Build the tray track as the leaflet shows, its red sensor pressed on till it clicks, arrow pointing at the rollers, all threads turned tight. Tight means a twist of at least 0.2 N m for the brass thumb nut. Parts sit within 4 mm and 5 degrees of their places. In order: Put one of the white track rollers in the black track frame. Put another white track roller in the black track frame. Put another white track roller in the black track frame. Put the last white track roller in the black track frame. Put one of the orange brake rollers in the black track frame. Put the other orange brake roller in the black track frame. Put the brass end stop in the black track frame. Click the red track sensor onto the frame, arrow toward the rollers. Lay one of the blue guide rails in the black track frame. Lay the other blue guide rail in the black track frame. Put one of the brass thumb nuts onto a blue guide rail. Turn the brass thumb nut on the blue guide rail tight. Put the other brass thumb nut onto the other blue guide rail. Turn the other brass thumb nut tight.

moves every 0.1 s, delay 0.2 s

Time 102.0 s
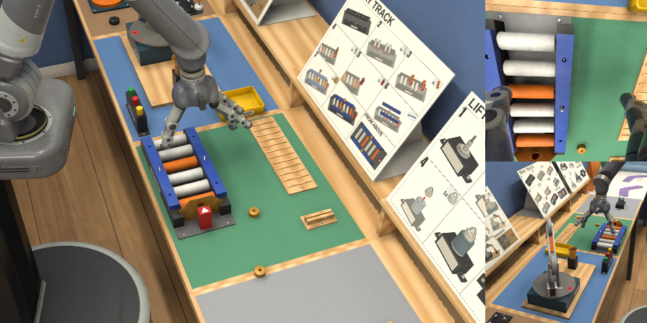C543 R476786581505600501594495535152t500410677i530622659m500590678r470622659e413642556

B468500500
B456500501
Rr500504496 B450500501
B451500501
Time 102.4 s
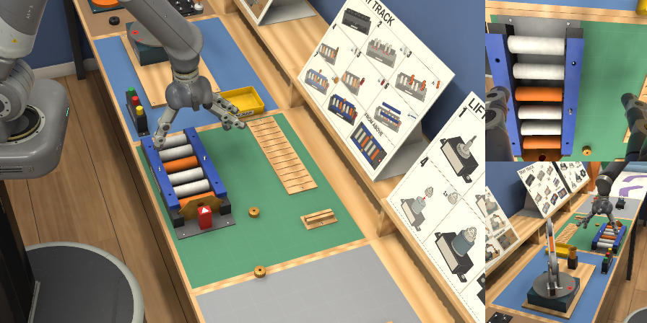C543 R467786580505600501594495535152t500408676i530624657m500591678r470622660e400642555

B458500500
B471500500
hold
hold
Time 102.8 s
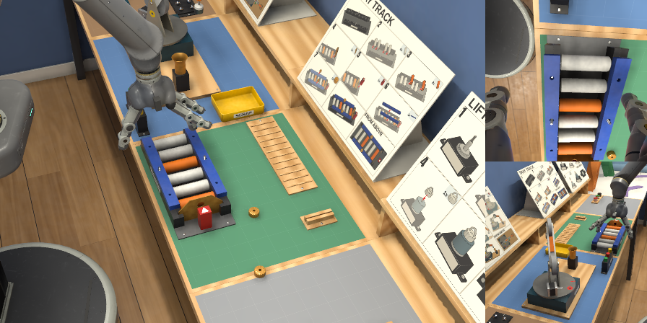C543 R446786579506600501593494535152t500408676i530624657m500591678r470622659e382642555

hold
hold
hold
hold
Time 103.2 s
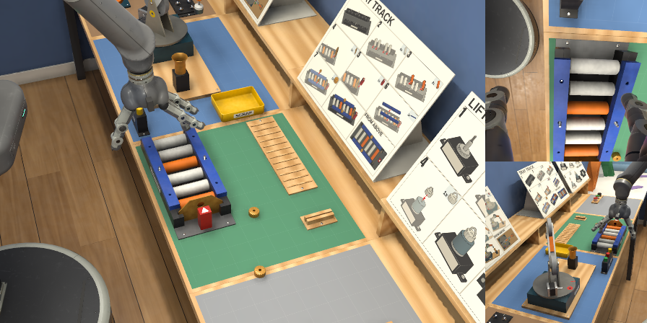C543 R446786579505600501593495535152t500408676i530624657m500591678r470622659e382642555

hold
hold
R511495491500496498500t500504500m500496500r500503497
R524490483501492495500t500512500m500488500
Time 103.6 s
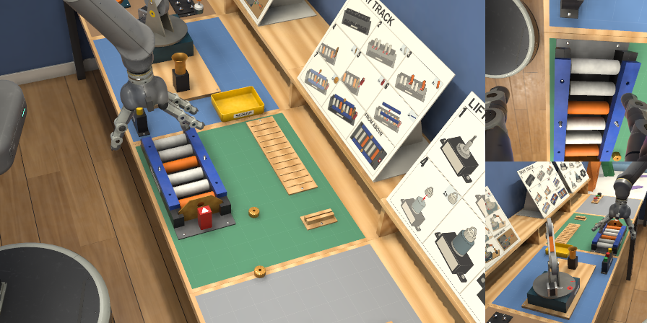C543 R446786579505600501593495535152t500408676i530624657m500591678r470622659e382642555

R530490477501489489500t500512500m500488500
R532492474500487483500t500511500m500489500r500503497
R533494474497485480500t500508500m500489500
R535496473495483481500t500507500m500489500
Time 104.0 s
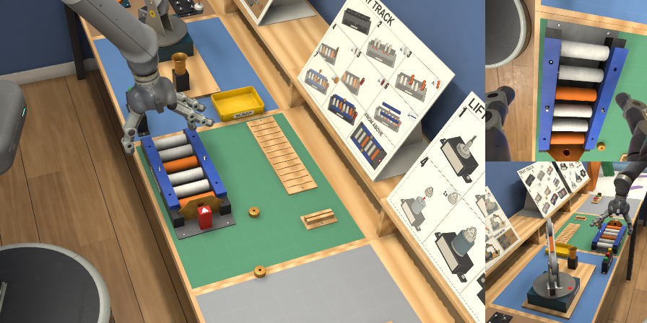C543 R454783573514599503588486545140t500417676i530624657m500580678r470621660e381642552

R538497472492481486500t500506500m500489500
R541498470489479492500t500506499m500489499
R544500469487478495500t500507499m500489500
R544503469488479498500t500508499m500488500
